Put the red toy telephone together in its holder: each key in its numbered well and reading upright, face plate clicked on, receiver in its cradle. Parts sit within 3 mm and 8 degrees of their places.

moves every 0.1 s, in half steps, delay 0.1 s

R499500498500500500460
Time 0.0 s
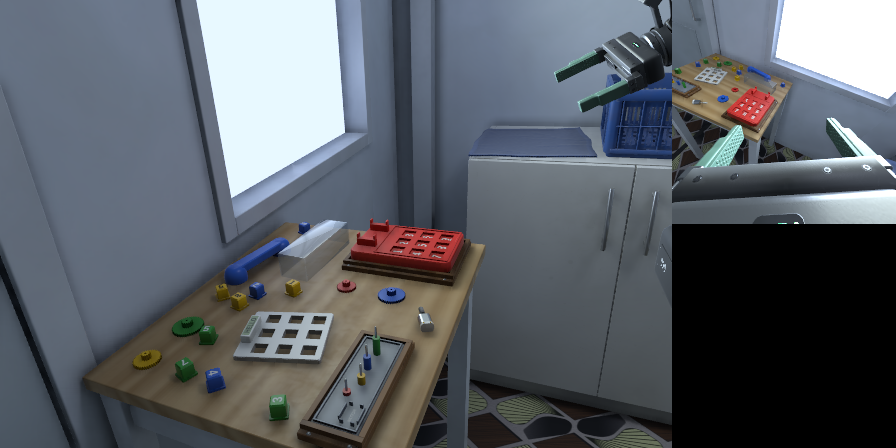C523 R602539472411543517504471596110e639433415

R490502491501496497460
R477504478505488496460
R458508460512478491500
R439514443516468486460
R426518431519462482460
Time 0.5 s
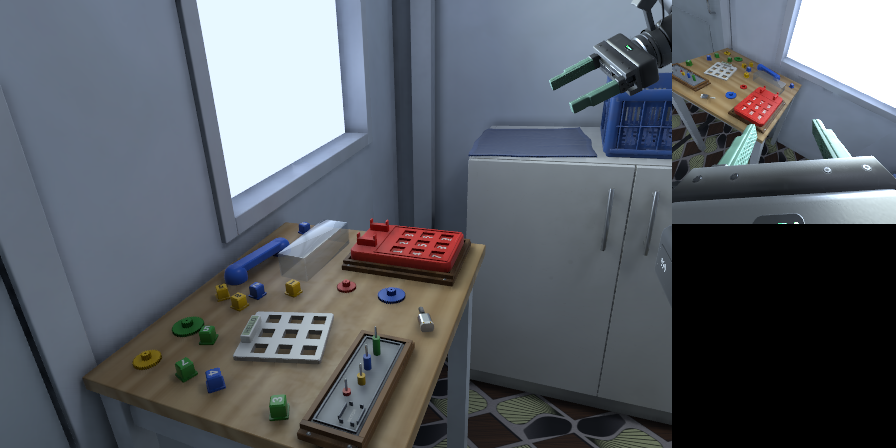C523 R596541466412546509492466594063e637433414

R422520426521458482473
R421520424524456483500
R421522424524456483500
R422522426526456484500
R424520425528456483500
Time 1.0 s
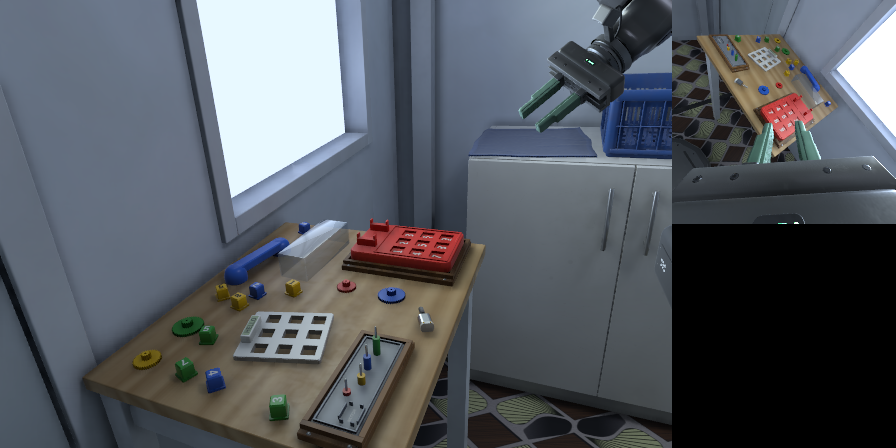C523 R575546446421560487452453574028e626430407

R425520427529456485500
R425520427529456487500
R424520430529456487500
R424520430530454489500
R424520430530454489500
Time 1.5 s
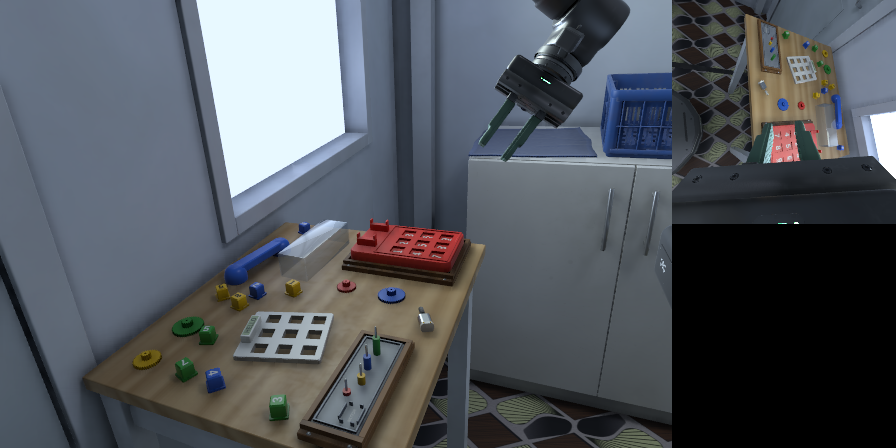C523 R555552427438575476423446533028e617429397

R424520430531454491500
R424518432531454493500
R425518434531454493500
R425518434532454495500
R422518432532454495500
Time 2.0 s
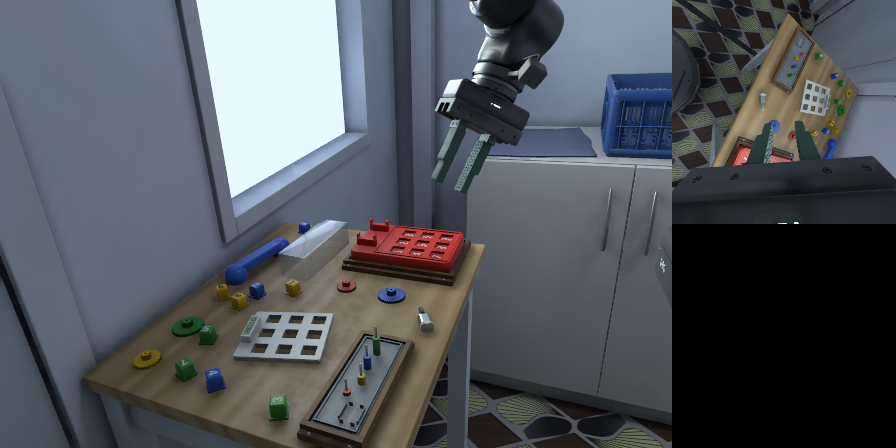C523 R535558409455586477415450481028e606430391

R422520432533454497500
R423518434532454499500
R424518436532452499500
R424518436530452500500
R421518435530454502500
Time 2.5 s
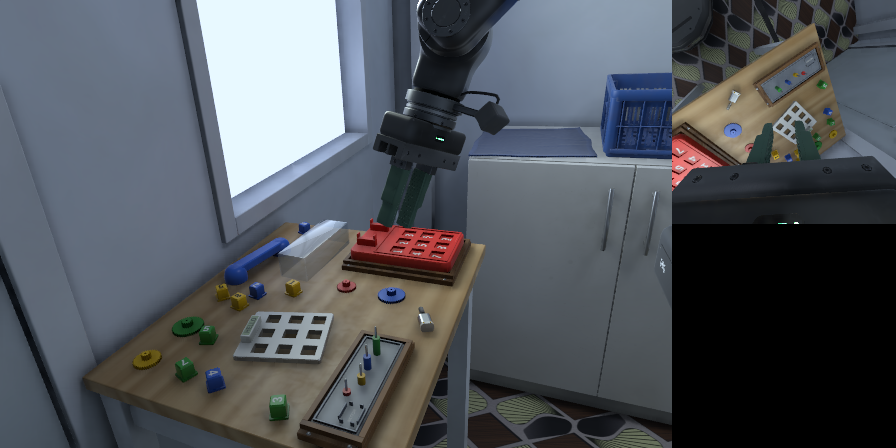C523 R514563391465593486433465434028e590434381

R421516435530454502500
R421516435529452502500
R422516437527452503500
R424514438527454505500
R425514440525454506500
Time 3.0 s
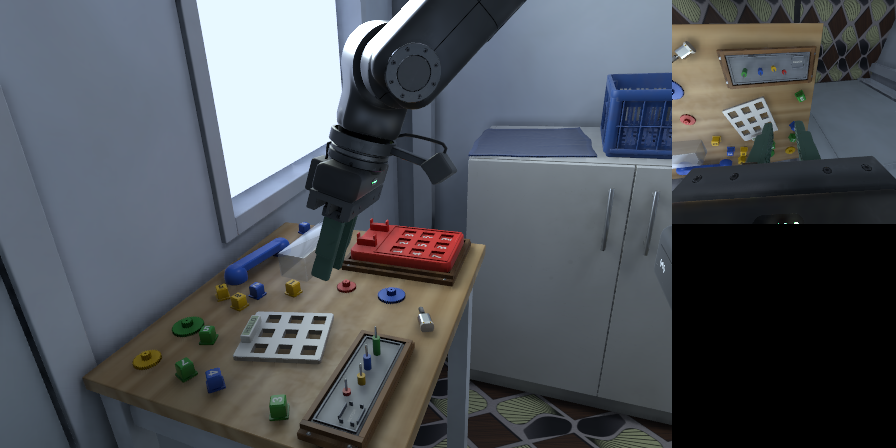C523 R492568373467594497470487406028e575443370

R437512450521462505500
R455508465514472503500
R478502480508484504500
R494498494
hold
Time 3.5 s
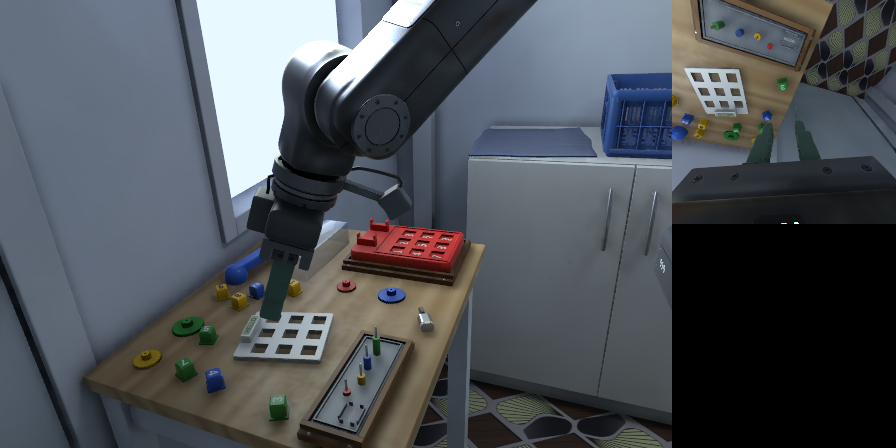C523 R480570363464593502496500400028e566450362

R503498501
hold
hold
hold
R505496502
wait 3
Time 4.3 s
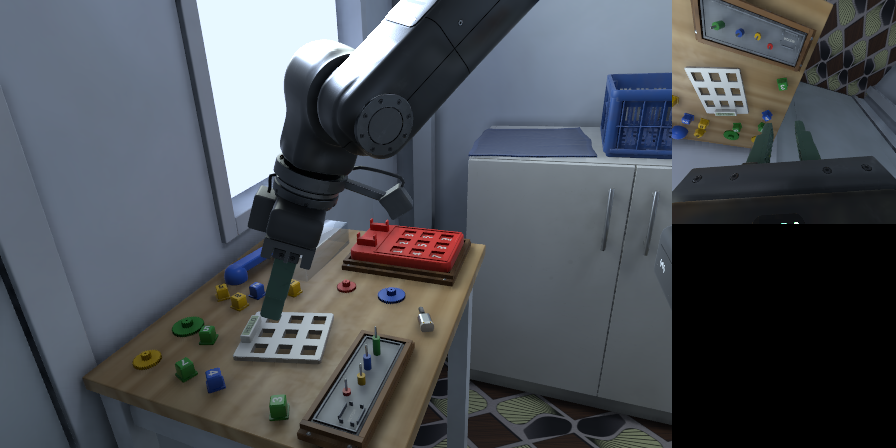C523 R480570363464593502496500400028e566450362

R503500501
R503508501e500510500
R503522501e500524500
R503538501e498538501
R503548501e496546499
R503550501e496548499
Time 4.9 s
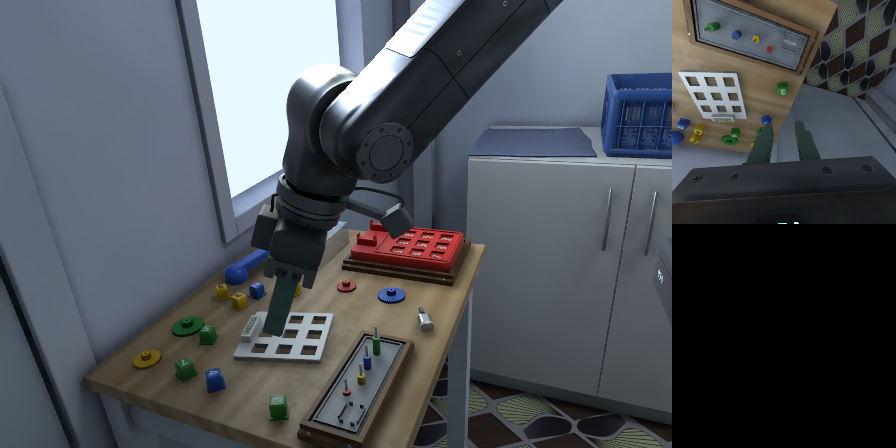C523 R480577363464593502496500400028e566454361

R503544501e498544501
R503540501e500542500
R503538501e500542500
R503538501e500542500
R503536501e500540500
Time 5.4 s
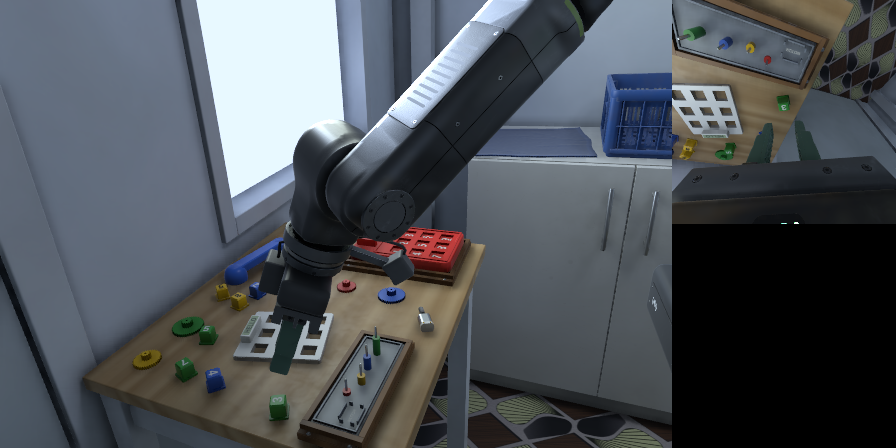C523 R480589363464593502496500400028e565466361

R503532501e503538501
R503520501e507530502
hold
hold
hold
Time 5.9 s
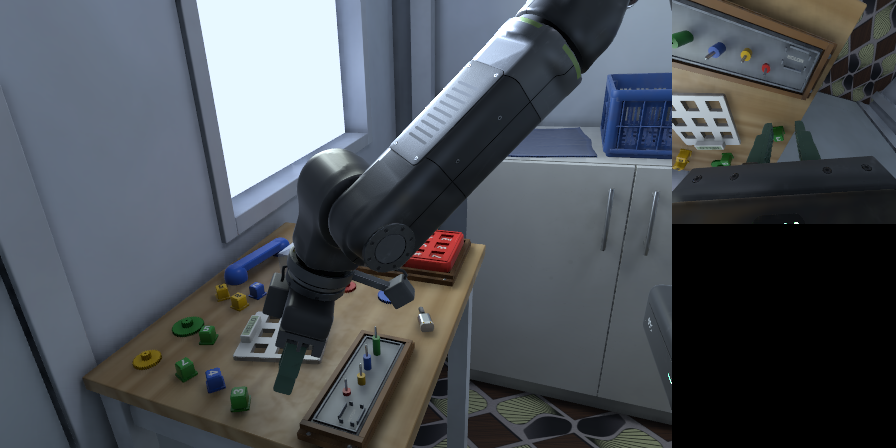C523 R480595363464593502496500400028e566475362

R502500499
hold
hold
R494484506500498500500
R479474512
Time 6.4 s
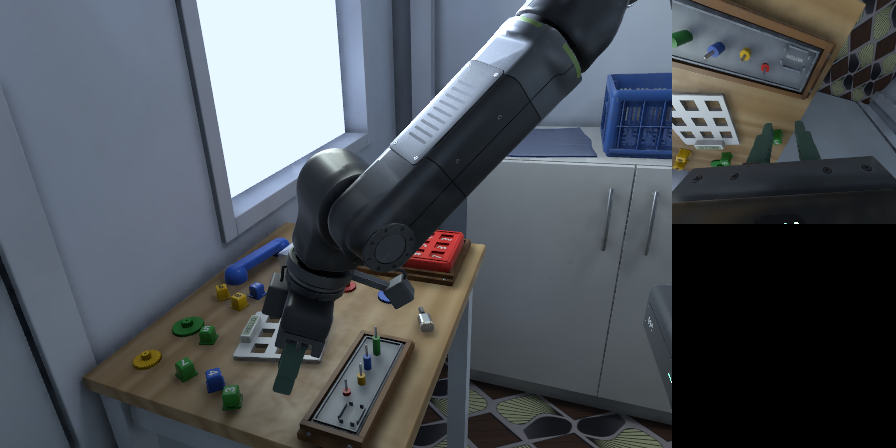C523 R480595363464593502496500400028e566474362

R453480523500496500500
R434498530499492503500
R441514526499492503500
R463520516
R485512505
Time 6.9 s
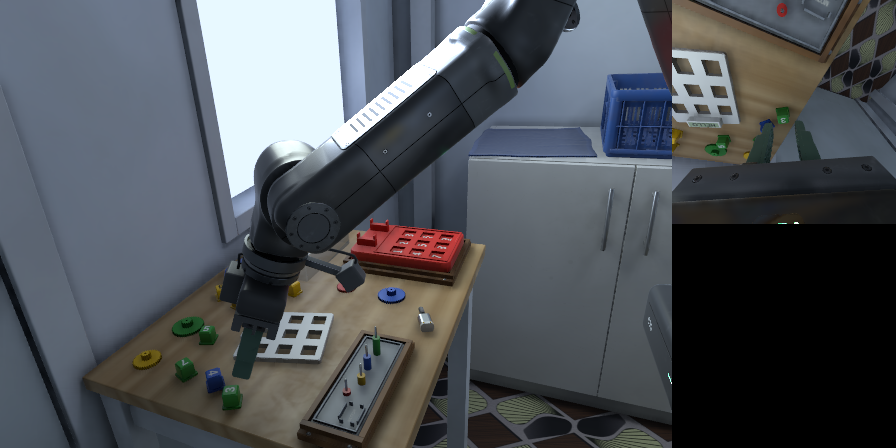C523 R467594368464593499501500400028e560479365

R496504501
hold
R503498501
R501502502500498500500
R494518500
R487538500500496500500
R485546501
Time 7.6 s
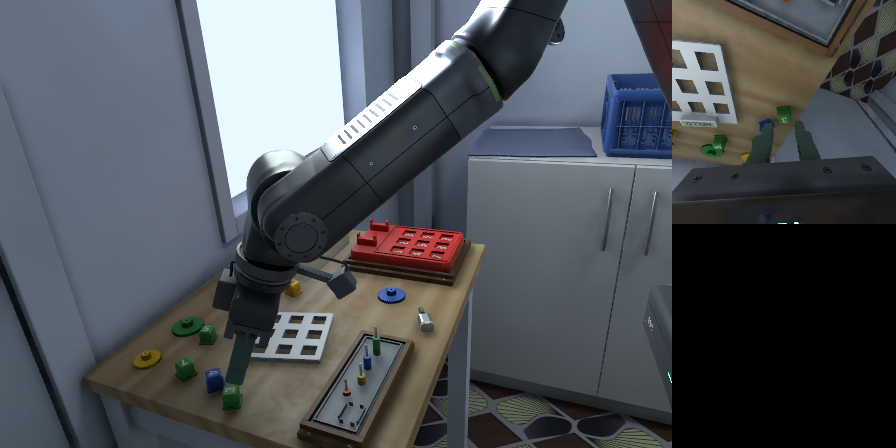C523 R465596368463593499502500400028e557482365

R486538503
R492520501
hold
hold
R503498501
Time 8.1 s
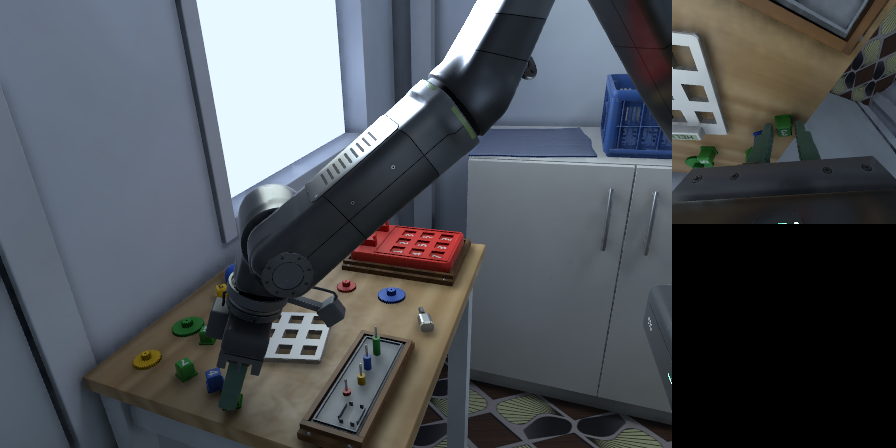C523 R461605368464593499504500400028e551488364

R503500501500500500486
hold
hold
hold
hold
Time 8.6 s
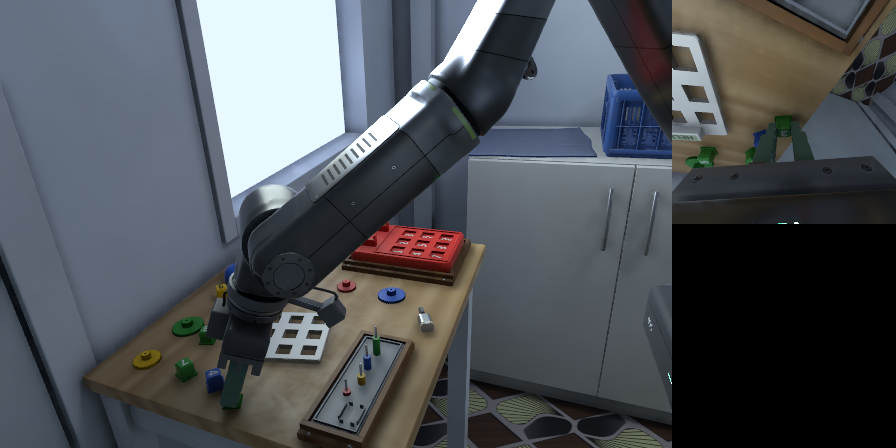C523 R462605368464593499504500400018e551488364

hold
R503496501501500502494
hold
hold
hold
R503470501
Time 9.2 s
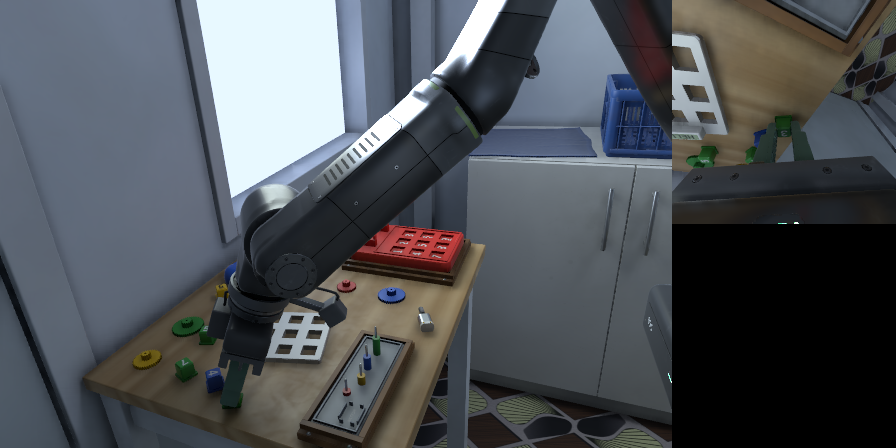C523 R462604368463593499504500400018e552487364

R504440505
R516416520499504498500
R532414542501508497500
R550434567501510497500
R560464584501512497500
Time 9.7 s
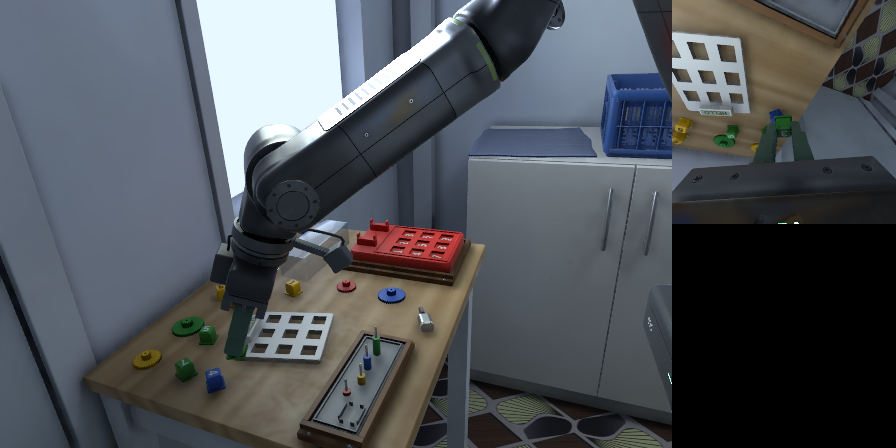C523 R466588374464593501500501400018e560479367

R566486593501512497500
R568496594503512497500
R571498596503514497500
R571498596503514497500
R571498596501514497500
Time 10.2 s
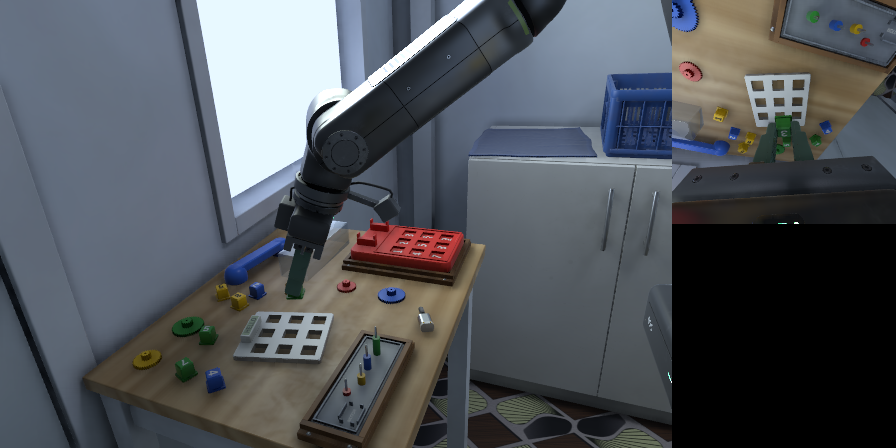C523 R483585400466594506488502401018e570470378

R568500594503514497500
R568498594503514497500
R568498594503512497500
R571498596503512497500
R570500594503514497500
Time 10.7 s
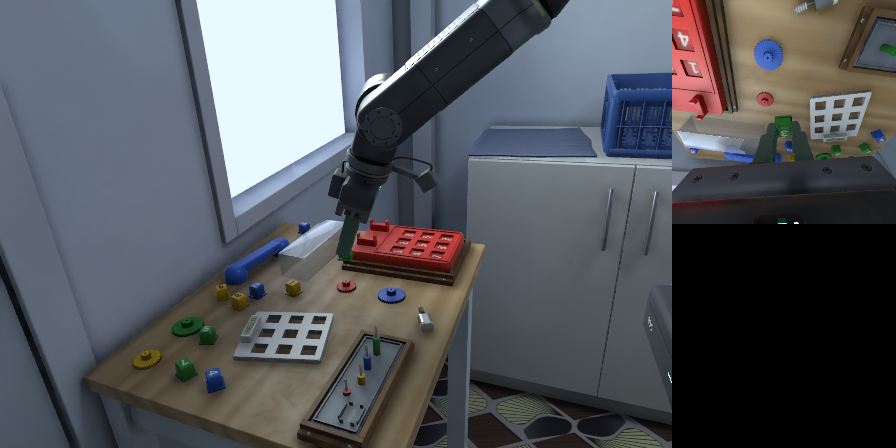C523 R501585425470595512477504403018e578466388

R568500594503514497500
R568498594503514497500
R570498594503514497500
R569500592503512497500
R567504591502512495500
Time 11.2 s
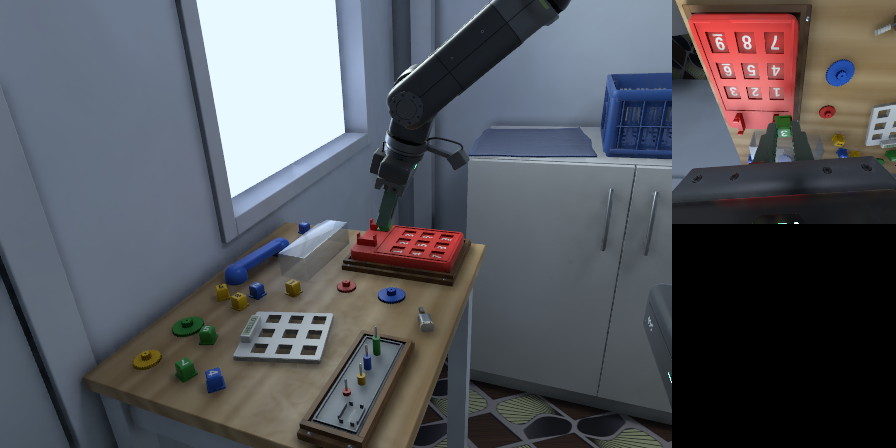C523 R519585451474595517465507407018e584464398

R563512586503510497500
R545522558501506497500
R524530530
R508520510
R503508501
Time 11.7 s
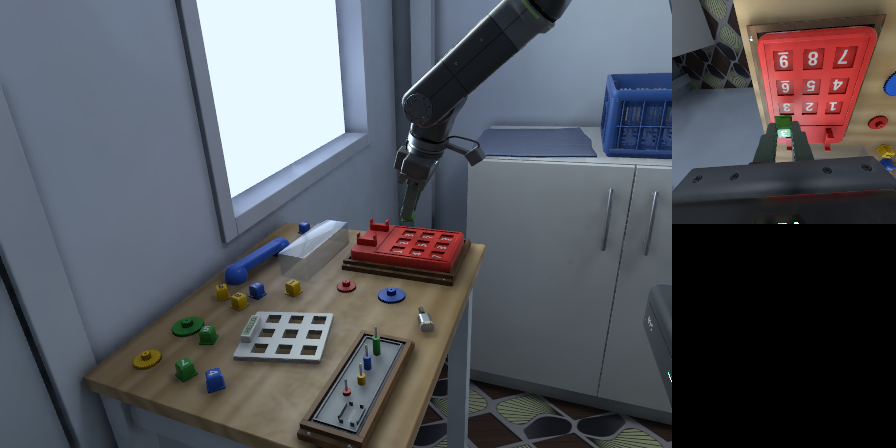C523 R530590467477596519460509409018e585466408

hold
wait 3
R501498497
R501498496
hold
hold
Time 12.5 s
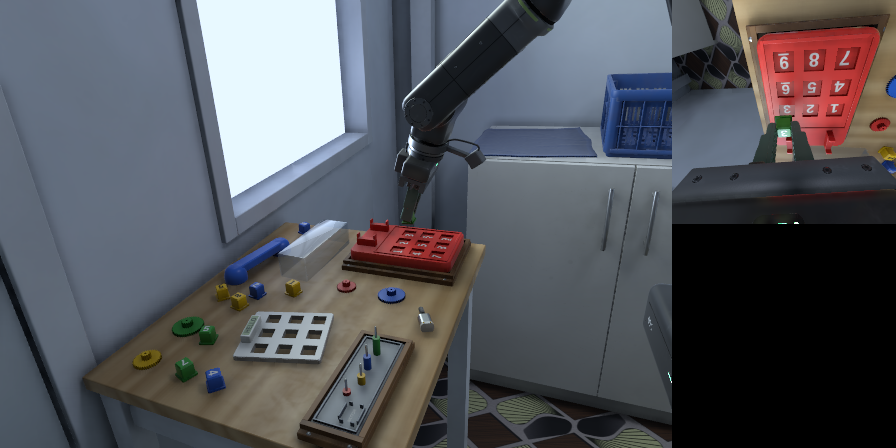C523 R530591467477596519460509409018e585467409

hold
R503512497501502502500
R504526494
R504526494
R501516496
R499508496
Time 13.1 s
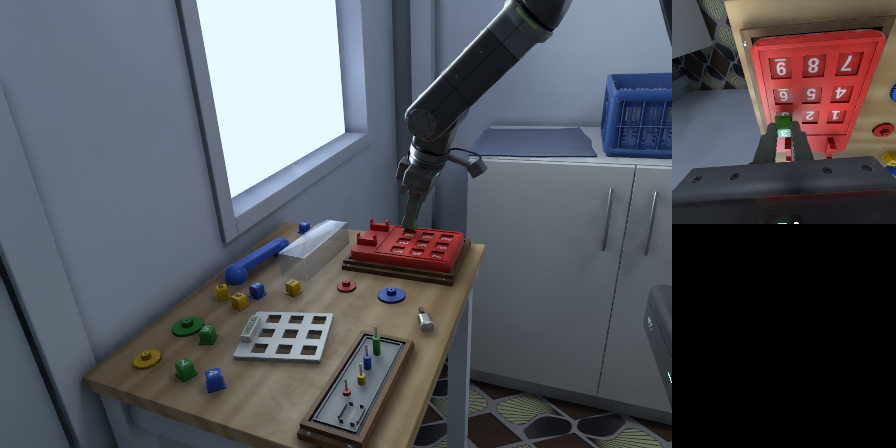C523 R530595466477595519459509409018e583468410

R497504497499500504500
R499504498497500514500
R504506499493500522500
R504504501493500515500
hold
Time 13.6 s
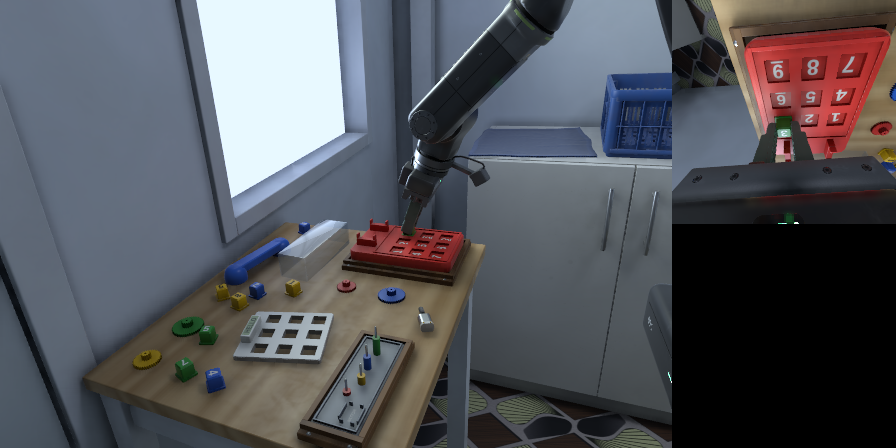C523 R530597466469593517458503409018e583468412

hold
hold
R501498497503500501510
R501498497501500502507
R501498497500500500500
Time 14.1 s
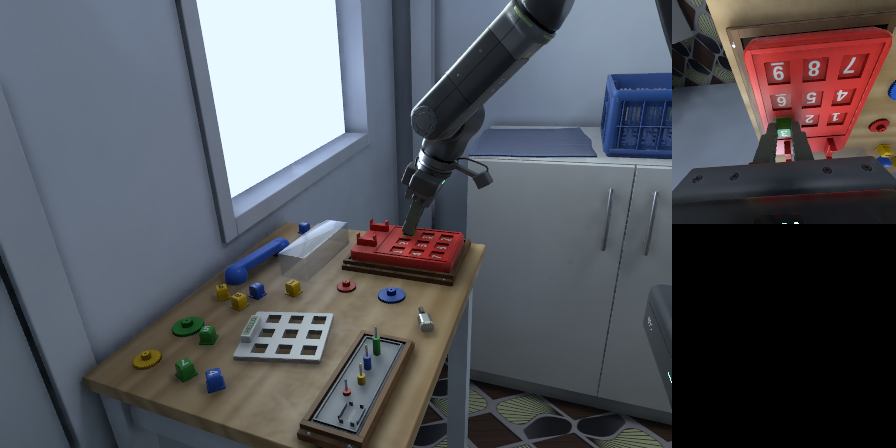C523 R530597466466593516458500409018e584468412

R502498499
hold
hold
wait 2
R502474499
R496452495500502500503
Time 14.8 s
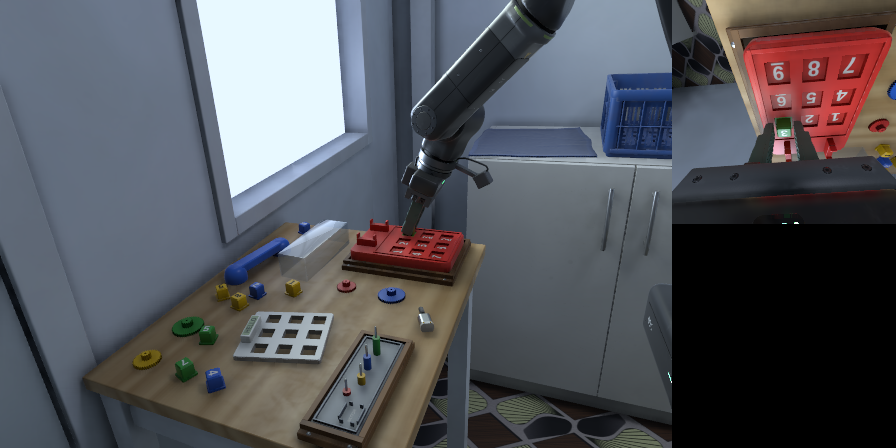C523 R530597466467593516458500409025e584468412

R475448477500504500500
R447460460500506500500
R427478446499508498500
R421490439499510498500
R420498438497512499500
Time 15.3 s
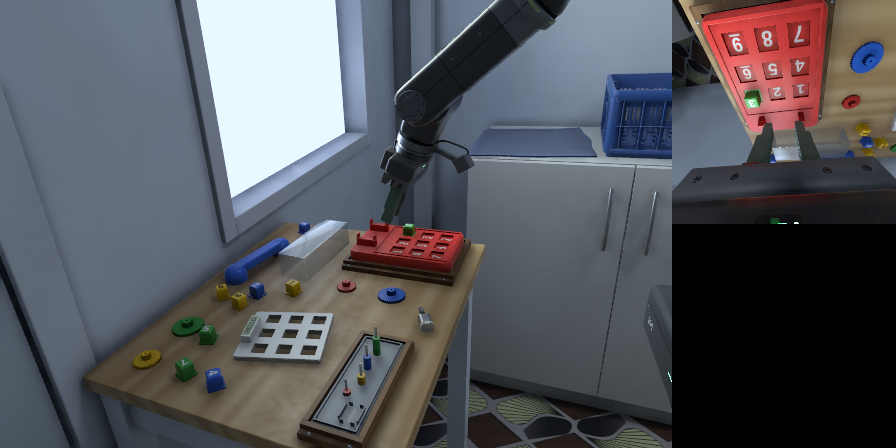C523 R518587457468593517454501411028e585465404

R420498438497512499500
R418498438497512499500
R418500438500512500500
R419500440500512500500
R421504441497510499500
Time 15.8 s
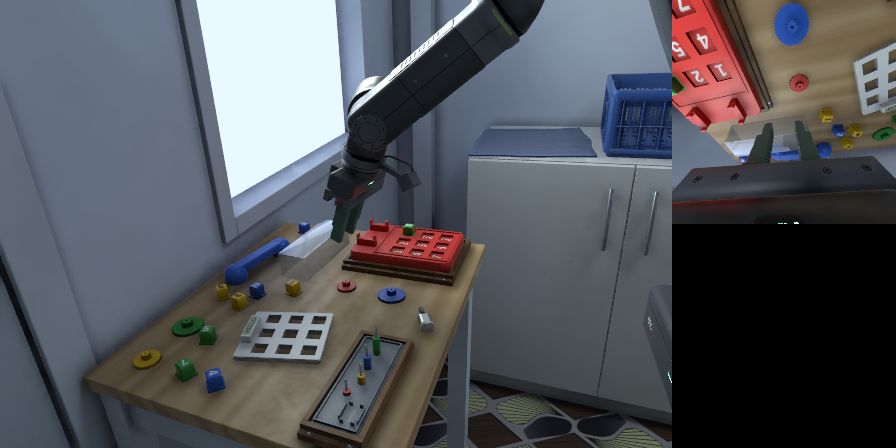C523 R496587440472594520444501417028e573470396

R421514448497510499500
R429524456500510500500
R450530473500506500500
R474530492
R490518502
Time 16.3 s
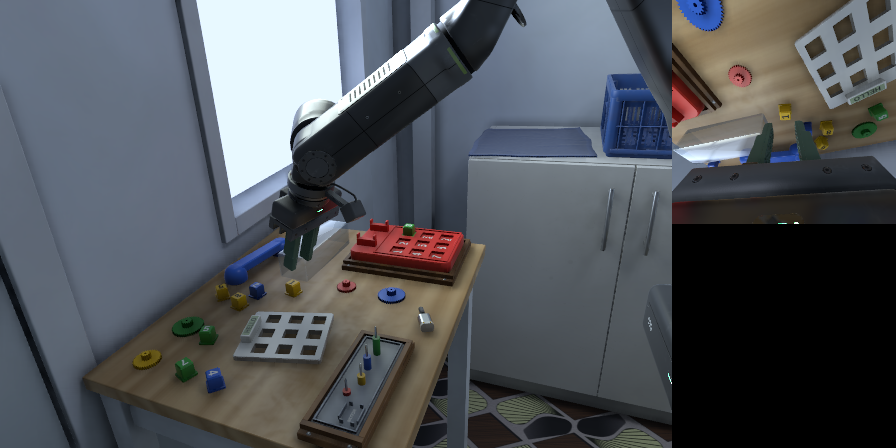C523 R479593429475595521438501422028e560478390

hold
R502498499
hold
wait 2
R503498501
R503498503
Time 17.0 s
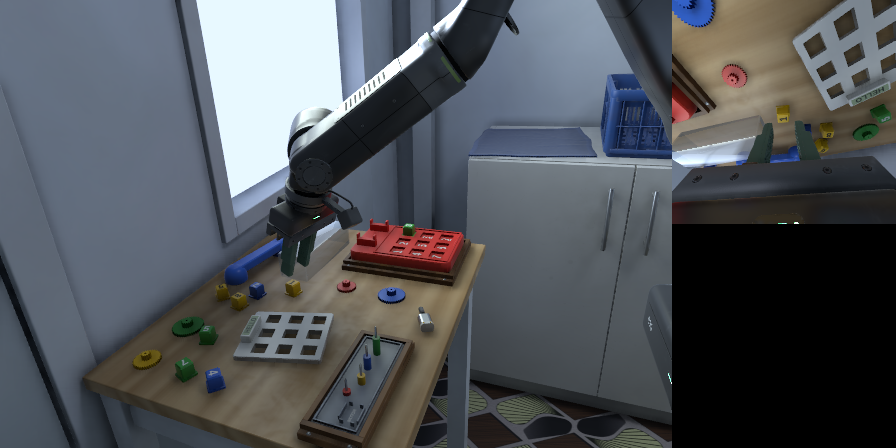C523 R478595429474594521438500422028e558480390

hold
hold
hold
R497520503500502500500
R490542508
R489548510
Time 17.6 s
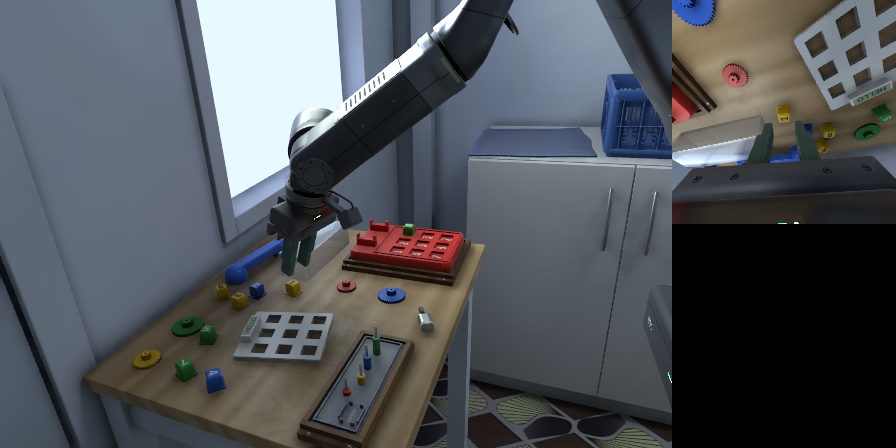C523 R478596430475594521437500422028e558481391

R493538509
R498522505
hold
hold
hold
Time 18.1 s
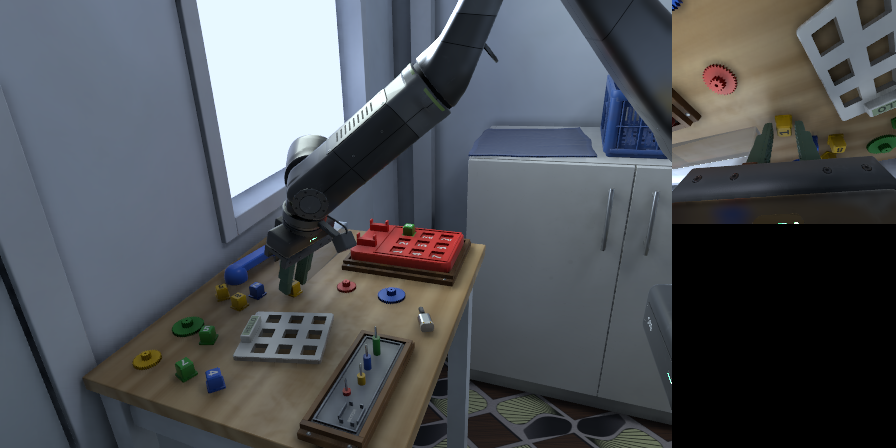C523 R476605432475594521437500422028e552487392

R502498499500500500486
hold
hold
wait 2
R501498502500500500494
hold
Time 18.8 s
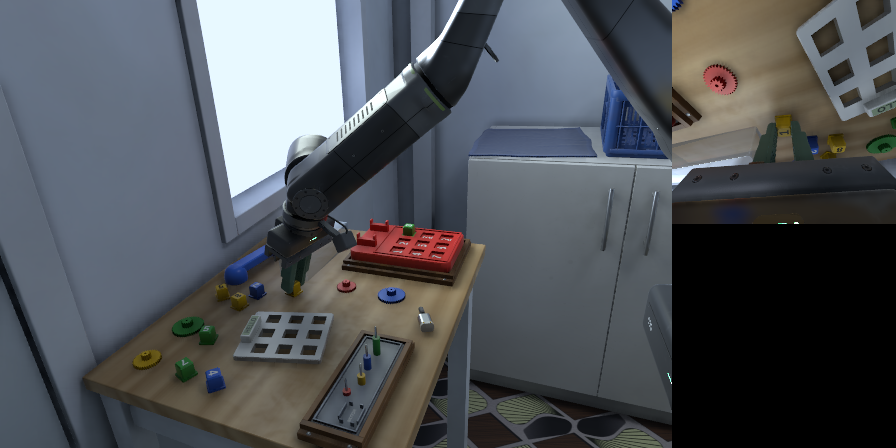C523 R476604432475594521437500422018e553487392

hold
R502498499
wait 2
R502472499
R504444501500494500500
R514426503501470497500
R526428508504448492500
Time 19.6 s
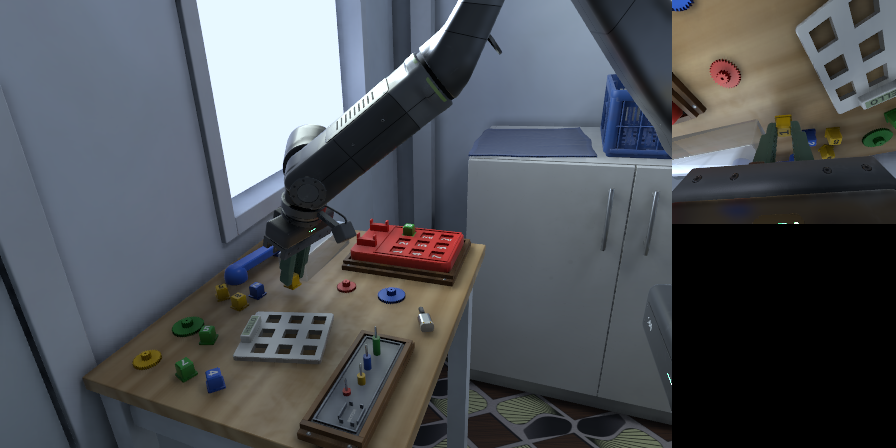C523 R476599432474594521438500421018e555484392

R542440515505436492500
R554458519505432492500
R564474524505430492500
R566486523506430494500
R568494522506432494500
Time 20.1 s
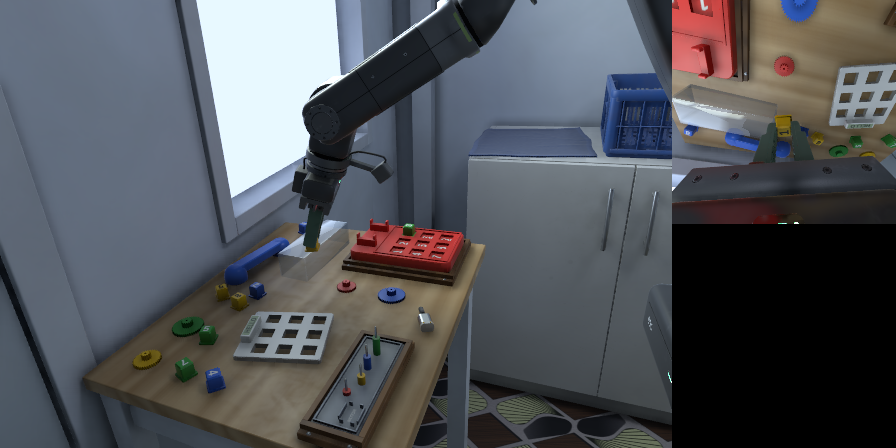C523 R487585436472596510490507401018e568473396

R568498524504432494500
R568498524502430495500
R568498524502430495500
R568500522503430497500
R568502522501430497500
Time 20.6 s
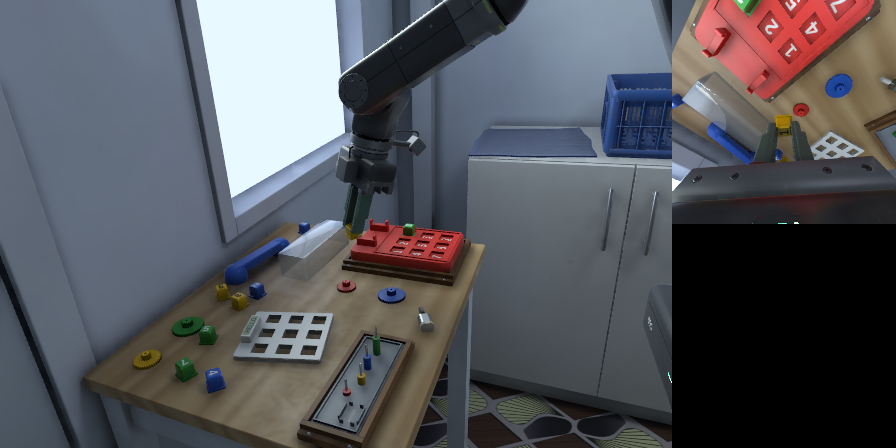C523 R505585443475597496551510415018e577469402

R568506524500432500500
R566512523498436501500
R550522516498454501500
R529528509500476500500
R511520502
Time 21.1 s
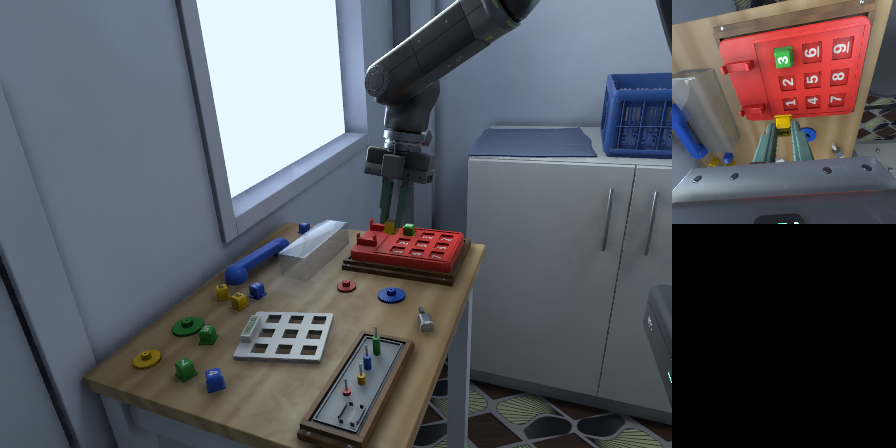C523 R521588449481597482589510455018e581469410

R504508499500498500500
hold
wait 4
R499498498
hold
R501498497
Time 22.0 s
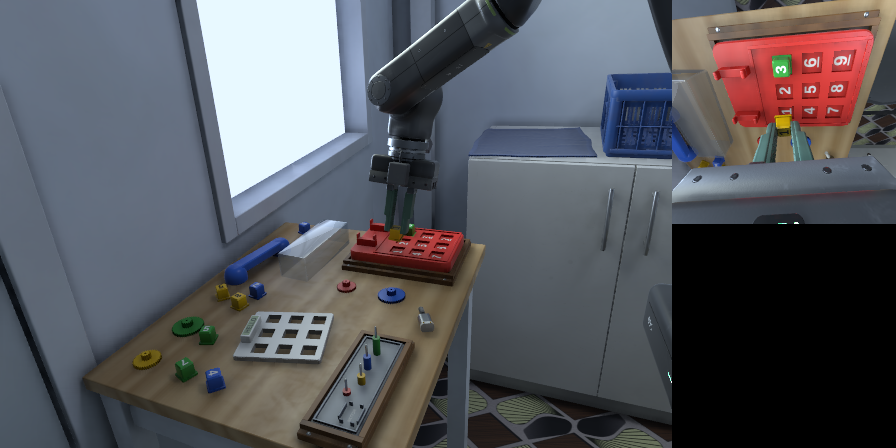C523 R522591449482597482591509459018e580470411

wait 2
R501512497
R501526497
R501526497
R501518497
R502508495500500500500
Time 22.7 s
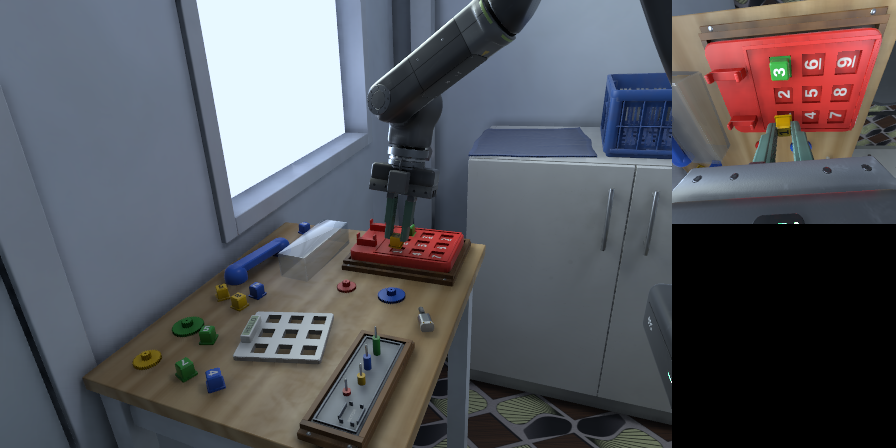C523 R522595449482597482591509459018e578472412

R504504494496500499500
R503504497485500495500
R500506500478500493500
R500504500485500495500
R502500499495500498500
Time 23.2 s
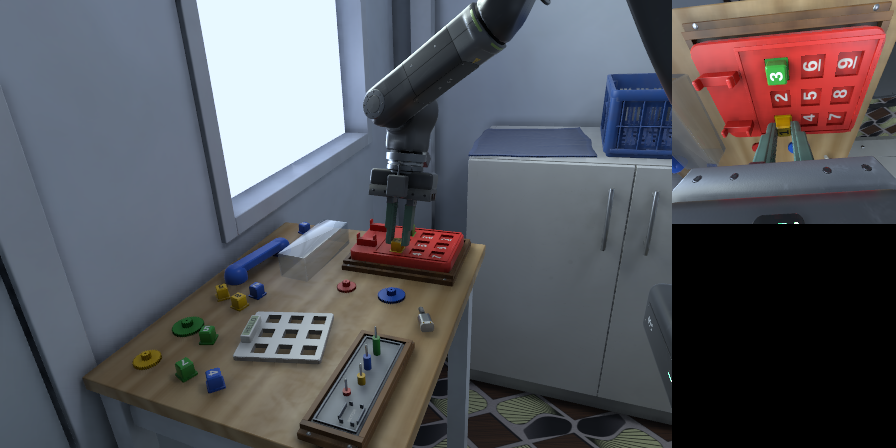C523 R522597449485595473591503458018e576475416

hold
hold
R499498498500500500510
R499498498500500500507
hold
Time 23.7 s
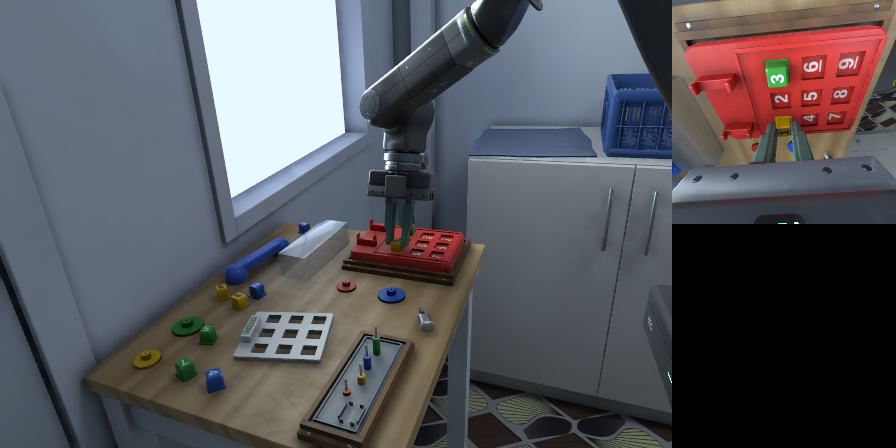C523 R522597449486595471591500458018e575476417

hold
hold
hold
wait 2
R501472497500502500500
R494448489502508499503
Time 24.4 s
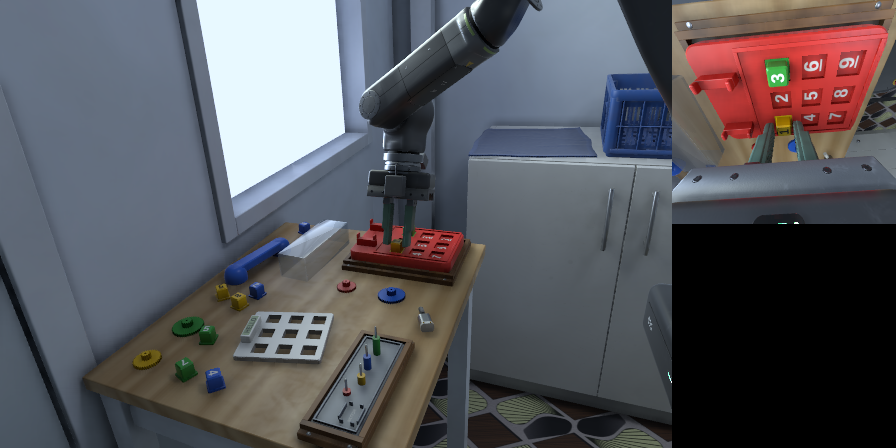C523 R522597449486595471591500458025e575476417

R470448464504526501500
R445464437506548498500
R434480424508562497500
R435492421506566498500
R435498421504570501500
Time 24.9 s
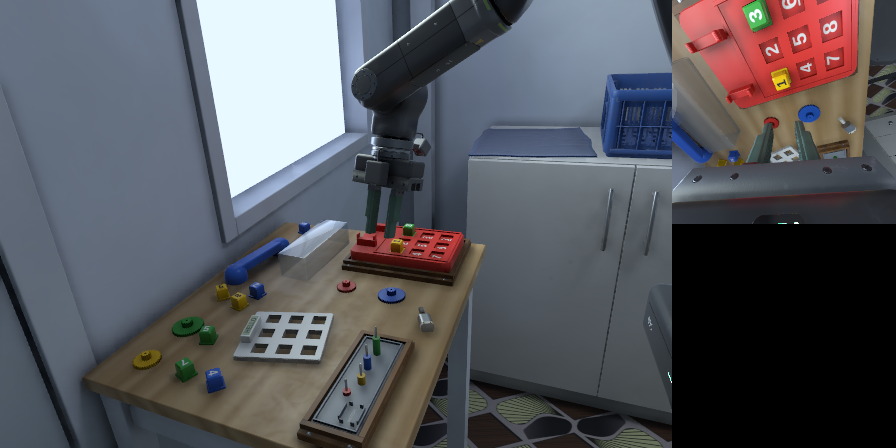C523 R513587438480596480574501432028e578469405

R434498424503570501500
R433498422503570501500
R434498424501572502500
R433498422499572503500
R433498422499570503500
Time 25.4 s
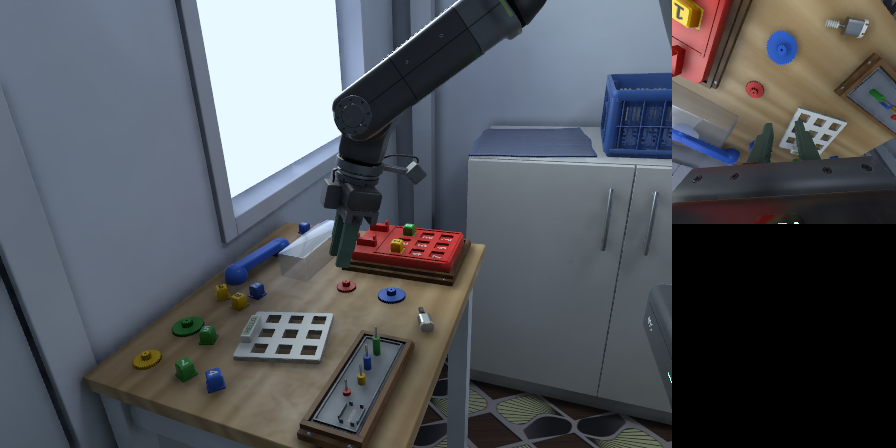C523 R495587417473596499518504402028e574468389

R433500422499570503500
R436500423498572505500
R434500424498572505500
R434498424498570505500
R434498424499570504500
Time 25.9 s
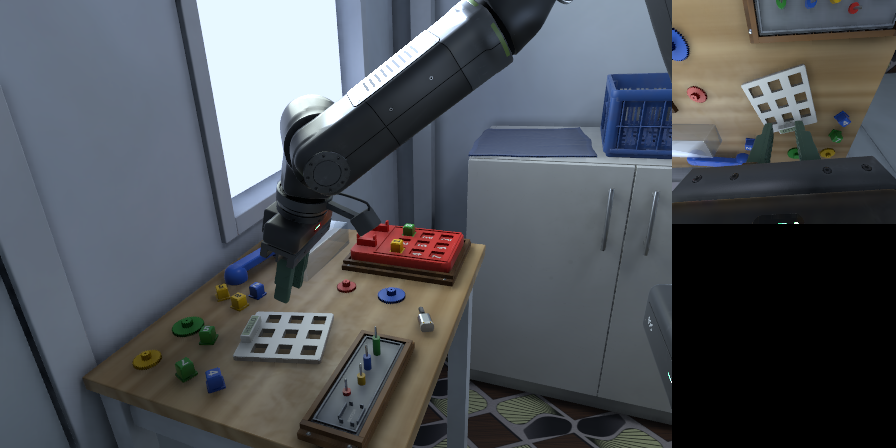C523 R477587396475596515455503411028e564475374

R436500423500570506500
R435512426502568506500
R436522436501560504500
R454532461501540504500
R474534486501522502500
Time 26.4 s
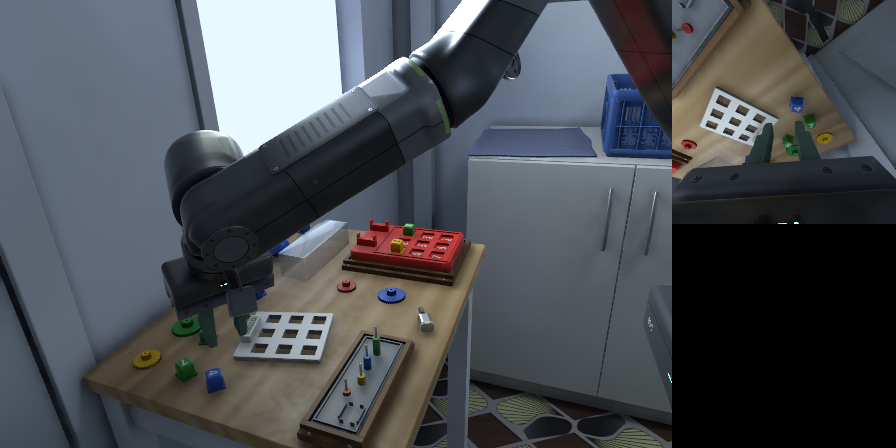C523 R459590376486595529412501453028e549491360

R491520499
R499506503499502503500
hold
R503498501
hold
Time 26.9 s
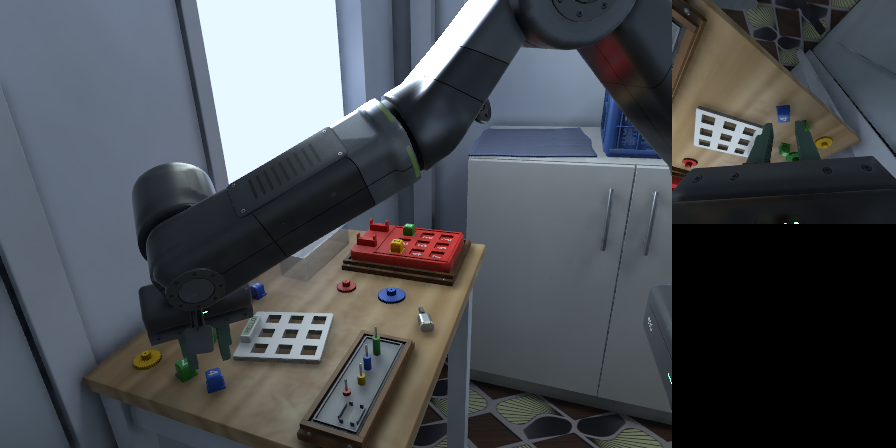C523 R456595374487594531408500462028e545497359

hold
hold
R503498503
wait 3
R501520508500502500500
R497540514500504500500
